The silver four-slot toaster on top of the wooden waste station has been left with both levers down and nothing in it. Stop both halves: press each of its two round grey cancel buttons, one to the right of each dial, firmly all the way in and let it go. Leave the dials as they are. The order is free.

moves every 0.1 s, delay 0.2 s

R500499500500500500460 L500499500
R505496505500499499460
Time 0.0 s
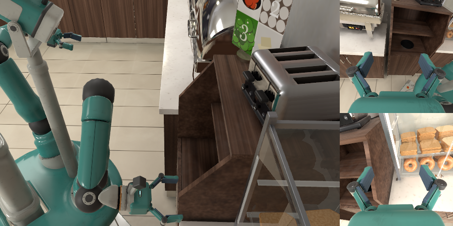C541 R503667359598518511508515402096e445623416 L395646541596527490492490401096e342623476

R512492514500496497460
R522488525501493495460
R530485533501491493460
R533483537502490492460
R531482540501490492460
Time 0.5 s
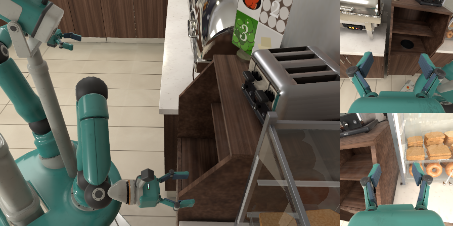C541 R514662371597510522520515403047e436622417 L395646541596527490492490401096e342623476

R528481542500492493460
R524480544500494495500
R520479544499496498500
R517477542497498500500
R516477536496500503500
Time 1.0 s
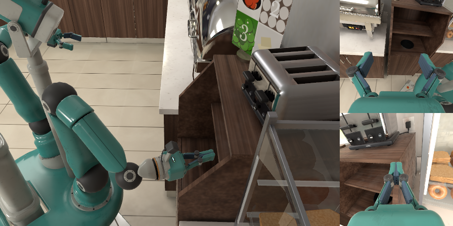C541 R527652394594502533533513406000e416621405 L395646541596527490492490401096e342623476

R515479528495502505500
R518481522495505507500
R522484518494506509500
R526488519493507512500
R531490521492508513500
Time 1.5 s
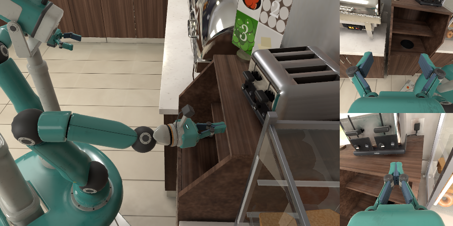C541 R536643406595514528527508404000e410626381 L395646541596527490492490401096e342623476

R528493521493507511500
R520496518494506509500
R511497511496504506500
hold
hold
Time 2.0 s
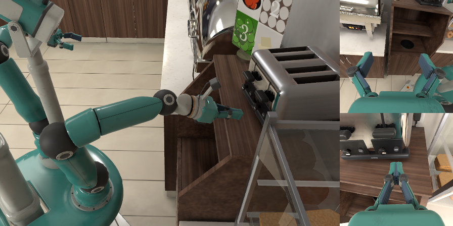C541 R548641416593535514515500401000e431626374 L395646541596527490492490401096e342623476

hold
hold
hold
hold
hold
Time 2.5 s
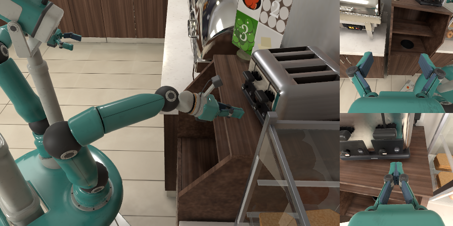C541 R548641416593534514515500401000e431626374 L395646541596527490492490401096e342623476

R500498500
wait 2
R501500500
R507504500
R515509500
R522512501
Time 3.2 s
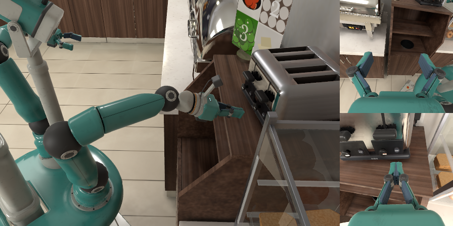C541 R549641416593534515515500401000e432626375 L395646541596527490492490401096e342623476

R526511503
R525507503
R522503502
R517500502
R514499502
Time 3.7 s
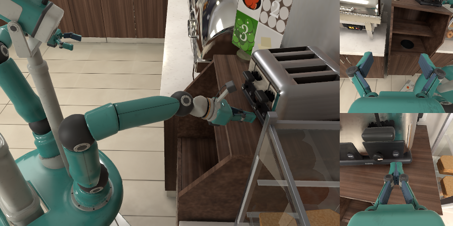C541 R561646417593535515515500401000e442625381 L395646541596527490492490401096e342623476

R511498501
R509498501
hold
hold
hold
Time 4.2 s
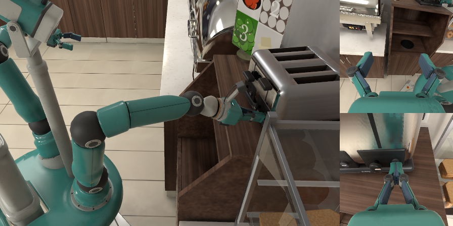C541 R566646418593535514515500401000e446625383 L394646541596527490492490401096e342623476

hold
R495499499
R484499499
R475499505
R472498514
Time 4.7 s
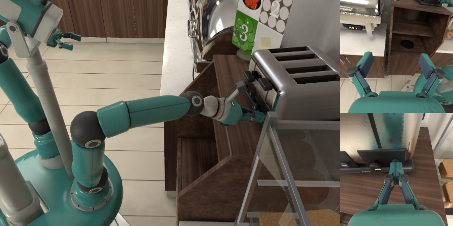C541 R563647418593534514515500401000e443625381 L395646541596527490492490401096e342623476

R476499527
R483500538
R492500545
R501499546
R511499537
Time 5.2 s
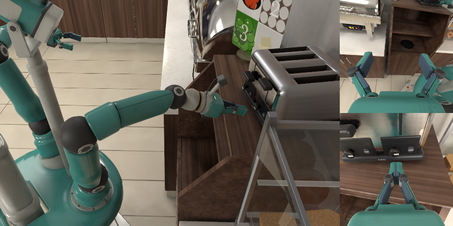C541 R553646431593534514515500401000e443626379 L395646541596527490492490401096e342623476

R518499525
R519499513
R517499505
R513498502
R509498501
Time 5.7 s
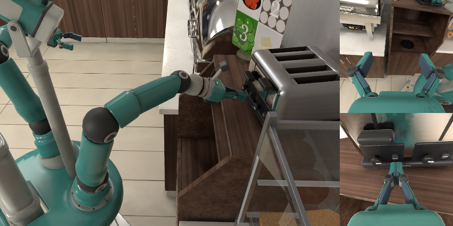C541 R560646446593535514515500401000e453626389 L395646541596527490492490401096e342623476

R505498500
hold
hold
R495499499
R483498497500500499540
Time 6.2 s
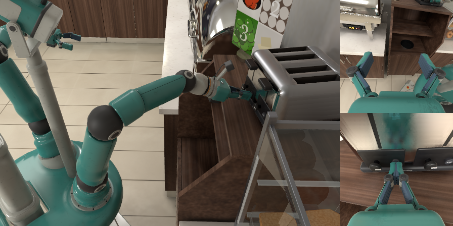C541 R562646446593535514515500401000e455626389 L395646541596527490492490401096e342623476

R468496495500500500540
R456492493500500500540
R452489492500500500540
R454487493500500500540
R463488494500500501540
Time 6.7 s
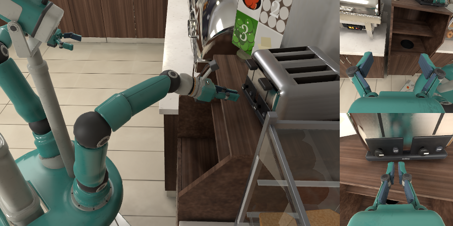C541 R542643443593534514515500401028e445626379 L395646541596527490492490401096e342623476

R473491496500500501540
R485495498500500501540
R495498499500500500540
R500499500500500500540
hold
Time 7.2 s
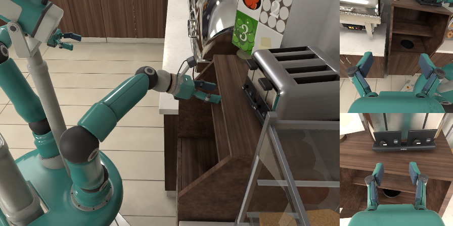C541 R533640441593534514515500401076e441628372 L395646541596527490492490401096e342623476

hold
hold
hold
hold
hold
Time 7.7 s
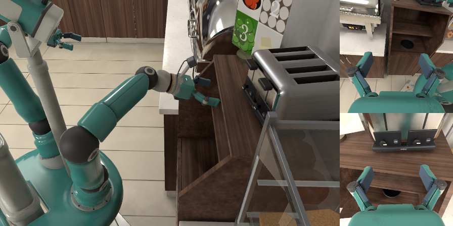C541 R533640441593534514515500401096e441628372 L395646541596527490492490401096e342623476

hold
hold
hold
hold
hold
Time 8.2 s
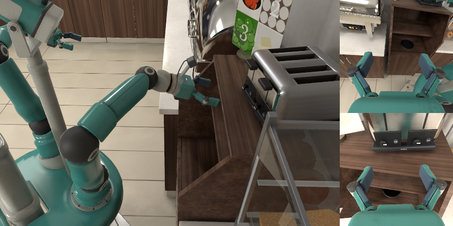C541 R533640441593534514515500401096e441628372 L395646541596527490492490401096e342623476

done
